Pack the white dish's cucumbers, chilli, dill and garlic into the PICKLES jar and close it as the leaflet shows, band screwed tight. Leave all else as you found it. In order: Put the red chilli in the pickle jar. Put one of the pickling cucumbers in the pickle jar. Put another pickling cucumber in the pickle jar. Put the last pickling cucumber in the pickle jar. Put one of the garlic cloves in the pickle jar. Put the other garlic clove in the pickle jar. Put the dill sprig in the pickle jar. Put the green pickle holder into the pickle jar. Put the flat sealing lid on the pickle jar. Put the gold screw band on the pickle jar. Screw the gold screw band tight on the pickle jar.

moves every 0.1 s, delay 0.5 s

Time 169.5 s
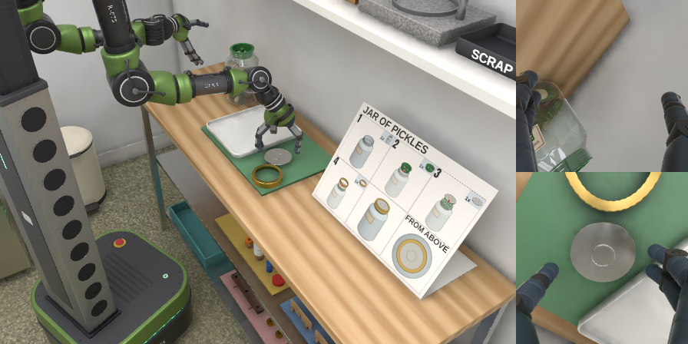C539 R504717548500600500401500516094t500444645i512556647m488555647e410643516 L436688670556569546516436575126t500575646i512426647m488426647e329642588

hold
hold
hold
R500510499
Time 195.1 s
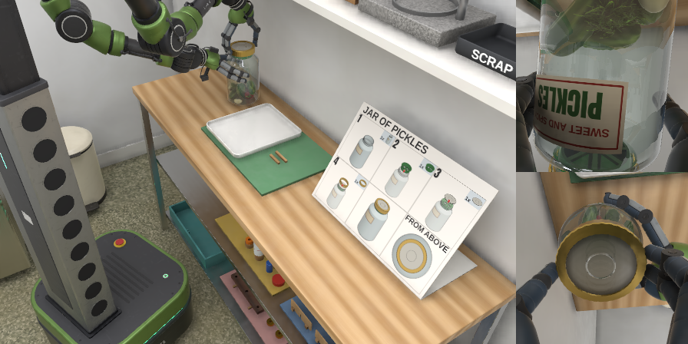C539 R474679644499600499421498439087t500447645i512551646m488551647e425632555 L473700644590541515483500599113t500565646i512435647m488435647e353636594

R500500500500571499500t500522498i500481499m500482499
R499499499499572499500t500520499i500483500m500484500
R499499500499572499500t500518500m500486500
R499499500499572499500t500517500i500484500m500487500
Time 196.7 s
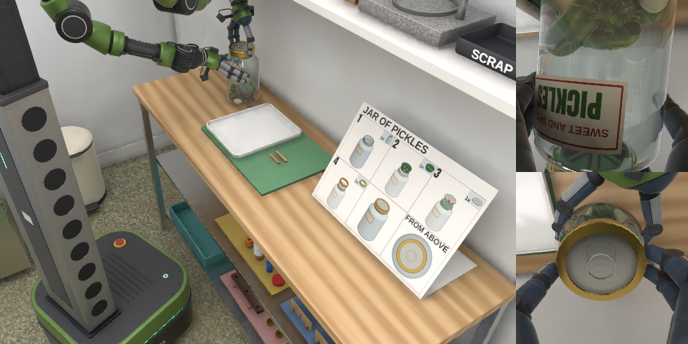C539 R474679644500600500449500586088t500446645i512552646m488551647e433612579 L473700644590541515484500599113t500564646i512435647m488434647e353636594

R499500499500441500500
R499499498500433500500
R499498498500430499500
R499499498501429499500
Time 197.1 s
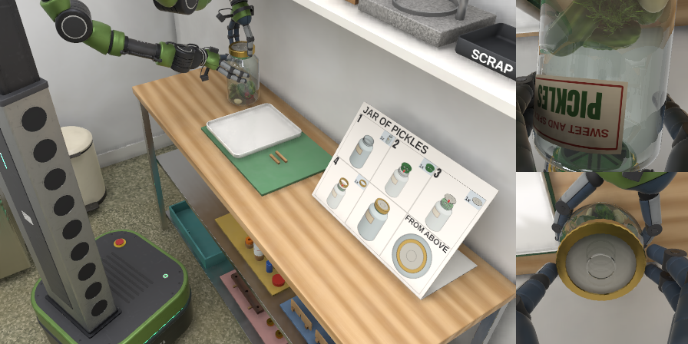C539 R474679644500600500449500586093t500444645i512554646m488554647e433612579 L473700644590541515484500599113t500564646i512435647m488434647e353636594

R500499498501428499500
R500499498501428499500t500505500i500495500m500496500
R500499498501428499500t500506500m500495500
R501499499501432499500t500506500i500495500
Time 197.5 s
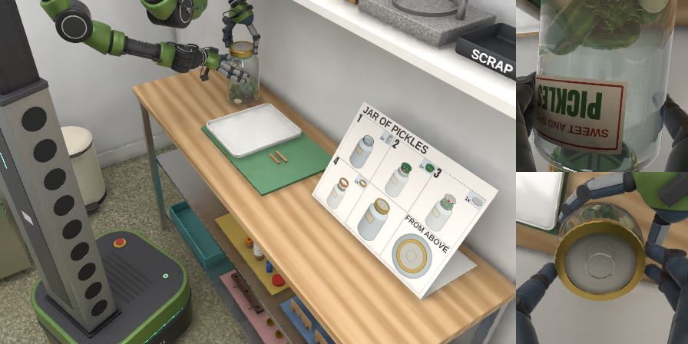C539 R474679644499600500413499549093t500444645i512554646m488554647e428620572 L473700644590541515484500599113t500564646i512435647m488434647e353636594

R501499499502451499500t500502500i500499500m500499500
R501500500502472499500t500512500i500491500m500493500
Rt500522499i500483500m500484500
Rt500527498i500478499m500478499
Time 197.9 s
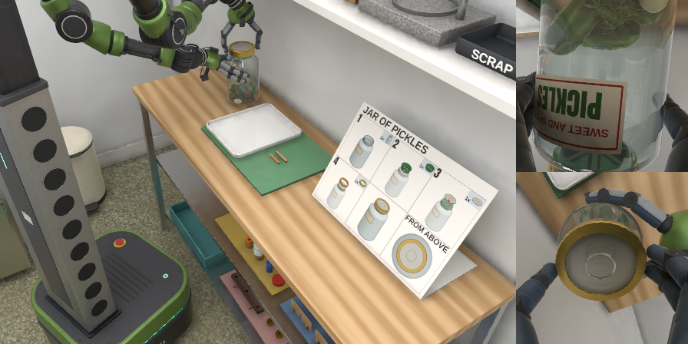C539 R473679644498600499404498473092t500445645i512554646m488554647e425629560 L473700644590541515484500599113t500564646i512435647m488434647e353636594

R499500499t500523498i500480499m500480499
R499500499500499500500
Rt500520499i500481500m500481500
Rt500518500i500483500m500483500
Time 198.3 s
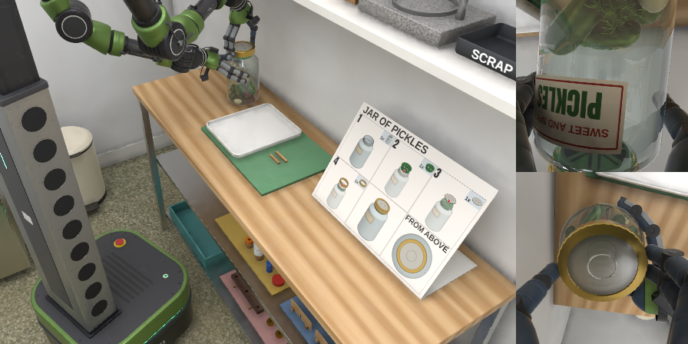C539 R474679644500600500435500424086t500448645i512551646m488551647e425632553 L473700644590541515483500599113t500564646i512435647m488434647e353636594

Rt500517500i500484500m500484500
Rt500516500i500485500m500485500
R499500499500505500500
R499500499500523500500
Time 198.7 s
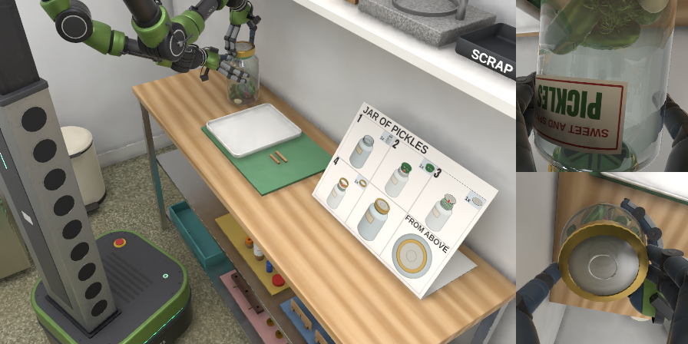C539 R474679644500600500438500422083t500450645i512550646m488551646e425633553 L473700644590541515483500599113t500564646i512435647m488434647e353636594

R499500499500544500500
R499500499500560500500
R499500500500568499500
R499500500500571499500t500519500
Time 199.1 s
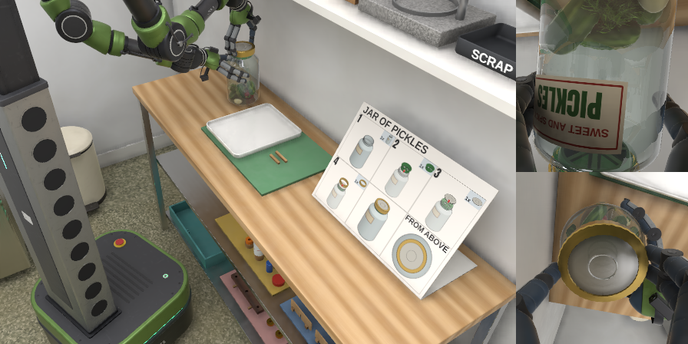C539 R474679644500600500438500422084t500450645i512550646m488550647e425633553 L473700644590541515483500599113t500564646i512435647m488434647e353636594

R499500500499572499500
R499499500499573499500
R499499500499573499500
R499499501499573499500
